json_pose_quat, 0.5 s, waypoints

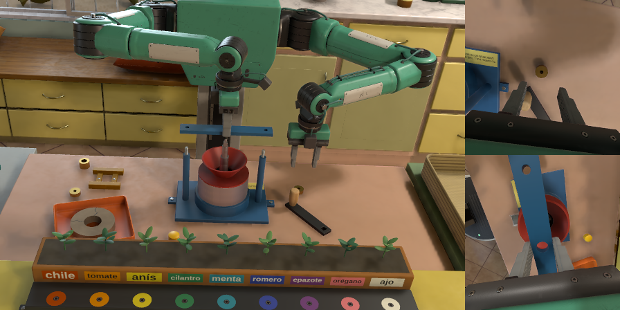R 567 -5 1031, 0 0 -100, 100 0 0, 33. L 509 227 890, -1 0 -100, 0 100 0, 50. Base. Camera 1823 -74 1791, -83 6 -56, 3 100 6
{"right": {"position": [0.567, -0.005, 1.031], "rotation": [0.001, -0.705, -0.709, -0.001], "gripper": 0.033}, "left": {"position": [0.509, 0.227, 0.890], "rotation": [0.004, -0.001, -1.000, -0.002], "gripper": 0.050}, "base": [0.000, 0.000, 0.000]}

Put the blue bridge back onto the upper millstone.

{"right": {"position": [0.569, -0.004, 1.019], "rotation": [-0.001, -0.706, -0.709, -0.003], "gripper": 0.000}, "left": {"position": [0.509, 0.226, 0.830], "rotation": [0.003, -0.001, -1.000, -0.002]}}
